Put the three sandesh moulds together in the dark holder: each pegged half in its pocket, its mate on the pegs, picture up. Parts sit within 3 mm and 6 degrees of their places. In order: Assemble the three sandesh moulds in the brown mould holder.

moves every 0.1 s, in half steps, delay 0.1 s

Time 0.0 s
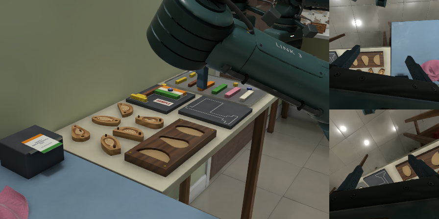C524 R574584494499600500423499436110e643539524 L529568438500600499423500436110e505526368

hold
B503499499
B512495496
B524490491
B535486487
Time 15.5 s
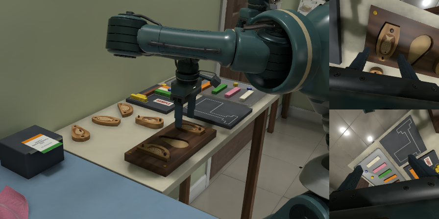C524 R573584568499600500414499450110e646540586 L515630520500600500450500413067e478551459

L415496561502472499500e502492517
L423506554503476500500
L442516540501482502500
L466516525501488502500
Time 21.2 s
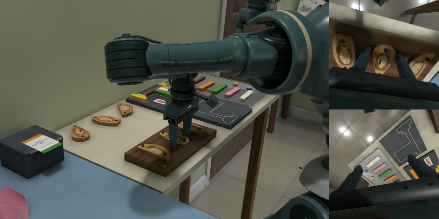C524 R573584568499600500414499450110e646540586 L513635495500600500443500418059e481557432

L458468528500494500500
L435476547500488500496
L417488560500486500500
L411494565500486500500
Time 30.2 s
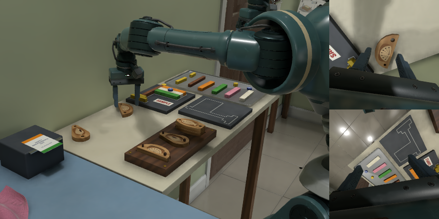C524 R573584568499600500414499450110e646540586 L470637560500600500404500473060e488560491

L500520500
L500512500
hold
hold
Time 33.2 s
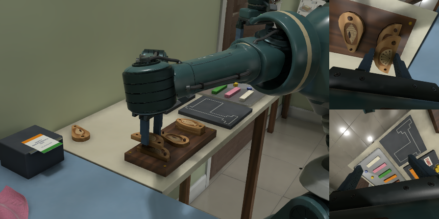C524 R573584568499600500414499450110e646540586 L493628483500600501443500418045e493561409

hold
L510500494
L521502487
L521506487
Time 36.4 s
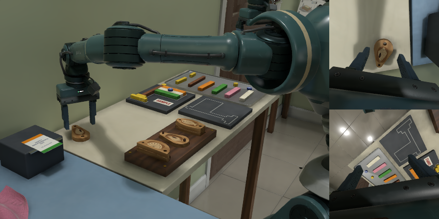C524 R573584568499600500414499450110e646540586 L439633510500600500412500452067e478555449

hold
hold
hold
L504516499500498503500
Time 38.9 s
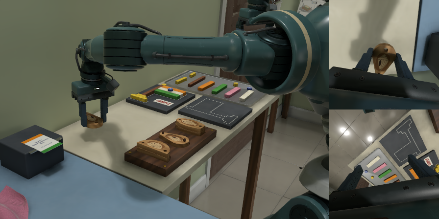C524 R573584568499600500414499450110e646540586 L453628507498600500418499442052e479553440

L600502484500480500500
L600502484500480500500
L600502484500482497500
L602502483500482497500
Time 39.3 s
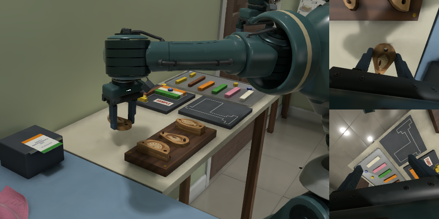C524 R573584568499600500414499450110e646540586 L474628504498600500427499431052e481555432

L600502484500480497500
L600500484500480500500
Re500500500 L595500483500482500500e498494507
L579500487500488497500
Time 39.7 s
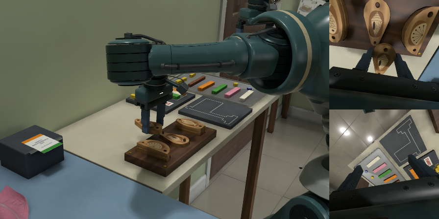C524 R573584568499600500414499450110e646540586 L496628500499600500438499422052e482556429

L559500491500492497500
L533502495
hold
L500500500
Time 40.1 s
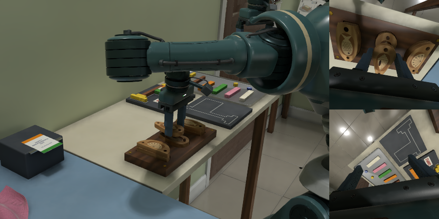C524 R573584568499600500414499450110e646540586 L509628498499600500443499418052e481555431

hold
L502500499
L509500492
L515502487
L515502487
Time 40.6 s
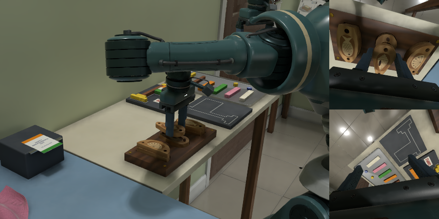C524 R573584568499600500414499450110e646540586 L510628498500600500443500418052e482555431

L512504489
L506510495
L502516499
L500516500
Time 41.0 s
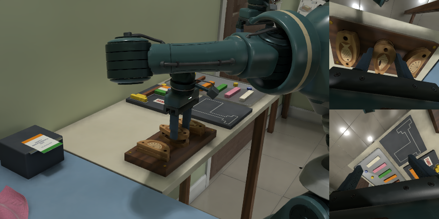C524 R573584568499600500414499450110e646540586 L513630495500600500443500418052e482556430

L500514500
L500510500
hold
hold
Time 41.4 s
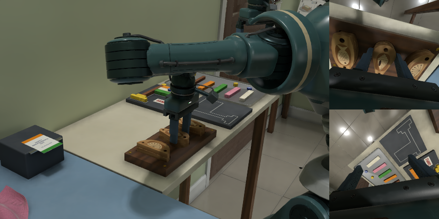C524 R573584568499600500414499450110e646540586 L513632495499600500443499418052e482556431

L500500500
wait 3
L500500500500500500510
L500500500500500500507
hold
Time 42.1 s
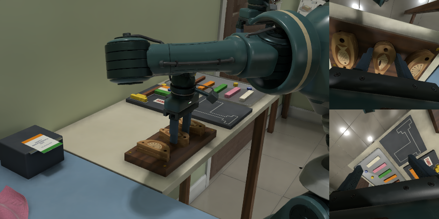C524 R573584568499600500414499450110e646540586 L513632495499600500443500418053e482556431

hold
L500492500500500500507
L500472500
L500446500500500500526
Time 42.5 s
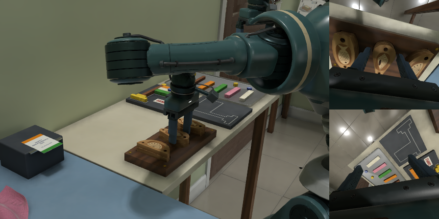C524 R573584568499600500414499450110e646540586 L513631495499600500443499418066e482556430

L500422500
L499408498
L499404498
L500412497
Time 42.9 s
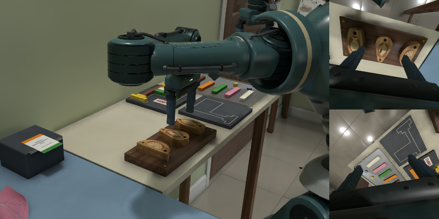C524 R573584568499600500414499450110e646540586 L513614495499600500443500418090e483555427

L500428497
L500452500
L500478500
hold
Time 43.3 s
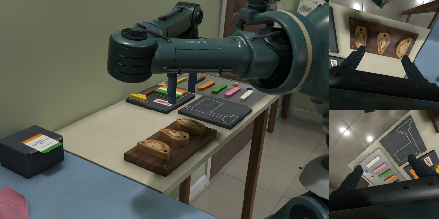C524 R573584568499600500414499450110e646540586 L513600495499600500443500418090e483552426

hold
hold
hold
hold
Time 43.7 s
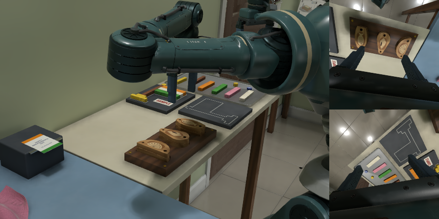C524 R573584568499600500414499450110e646540586 L513600495500600500443500418090e483552426

hold
hold
hold
hold
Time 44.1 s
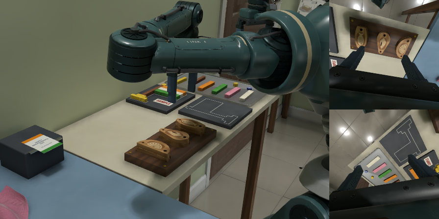C524 R573584568499600500414499450110e646540586 L513600495500600500443499418090e483552426

done
